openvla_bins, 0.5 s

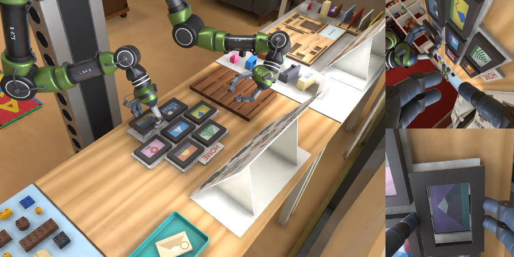R -161 -32 1132, -5 70 71, -76 -49 43, 69, tips 0 -42 145, 12 45 147, -12 45 147. L 149 -122 1125, -85 52 -4, 50 84 20, 19, tips 0 19 145, 12 -18 147, -12 -17 147. Base. Camera 839, 4 -70 -71

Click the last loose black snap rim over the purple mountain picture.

128 136 136 128 128 128 110 128 129 128 128 127 128 128 128 128 128 128 128 128 128 128 39 128 128 128 128 128 128 128 128 128 128 128 128
